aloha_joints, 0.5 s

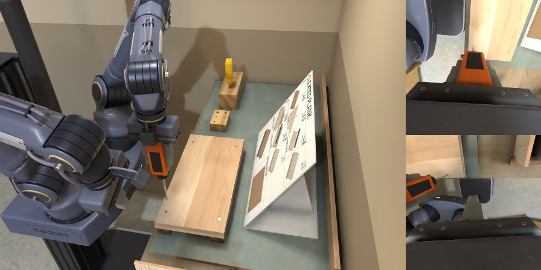R joints -5 -8 -15 104 -4 83 -10, 319 -292 261, 0 31 -95, 0 -95 -31, 0. L joints -33 41 35 82 -31 83 163, 340 -127 235, 0 -1 -100, 100 1 0, 42. Torso joints 522. Base. Camera 618 -713 798, -21 76 -61, 97 23 -6
[-0.575, 0.723, 0.602, 1.424, -0.536, 1.448, 2.853, 0.38, -0.087, -0.144, -0.269, 1.823, -0.077, 1.449, -0.171, 0.00, 0.522, 0.000, 0.000, 0.000]

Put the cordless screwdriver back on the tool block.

[-0.252, 0.370, 0.637, 1.735, -0.436, 1.401, 2.603, 0.29, -0.086, -0.143, -0.271, 1.827, -0.077, 1.445, -0.173, 0.01, 0.523, 0.000, 0.000, 0.000]
